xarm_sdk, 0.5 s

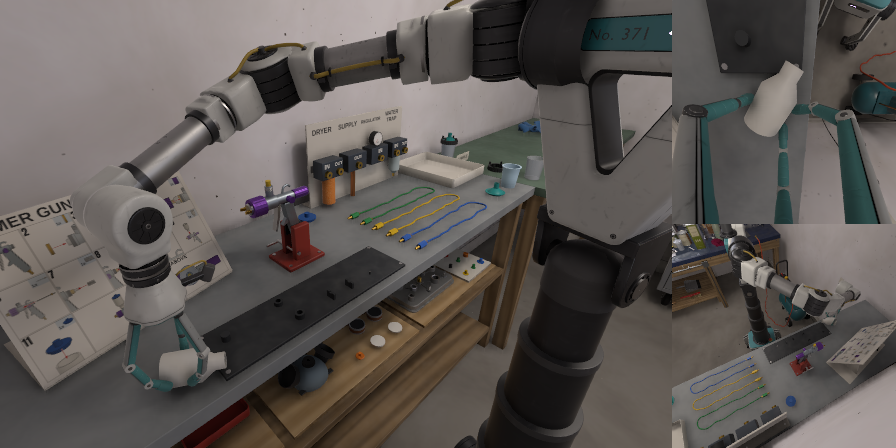R 577 -265 40, 0 1 -100, 24 97 1, 51, tips 0 -57 201, 17 9 199, -17 8 199. Base. Camera 529 217 530, -40 -79 -46, -89 46 -2
arm.set_servo_cartesian([577.5, -264.9, 40.1, 179.7, 0.0, 165.9])
arm.set_gripper_position(246)
arm.move_thumb(0.0, -56.6, 200.8)
arm.move_index(17.2, 8.7, 198.9)
arm.move_middle(-17.3, 8.4, 199.5)
base.move(0.0, 0.0, 0.0)

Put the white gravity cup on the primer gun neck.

arm.set_servo_cartesian([524.8, -315.8, 136.1, 168.8, 16.1, 173.9])
arm.set_gripper_position(175)
arm.move_thumb(0.0, -47.4, 200.6)
arm.move_index(16.1, 2.0, 197.6)
arm.move_middle(-16.7, 2.4, 198.0)
base.move(-0.1, 0.0, 0.0)
